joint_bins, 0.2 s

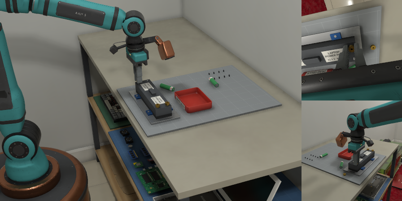R joints 1 -8 117 0 71 -18, 558 -10 75, 0 0 -100, -30 95 0, 14. Camera 542 -1786 898, 3 89 -46, 100 -7 -7

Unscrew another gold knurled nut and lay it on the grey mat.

128 128 128 128 128 45 0
